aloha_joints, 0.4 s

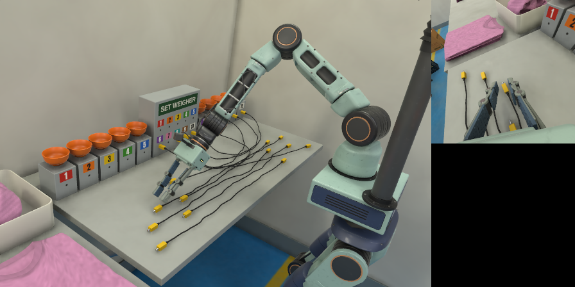R joints 11 56 40 111 -106 -10 38, 489 357 880, 13 70 -70, 98 -20 -1, 28. Torso joints 391. Camera -142 1078 1518, 49 -76 -42, -81 -58 11
[0.192, 0.976, 0.694, 1.934, -1.851, -0.181, 0.669, 0.20, 0.391]

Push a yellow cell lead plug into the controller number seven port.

[0.204, 0.996, 0.712, 1.934, -1.837, -0.160, 0.641, 0.20, 0.391]
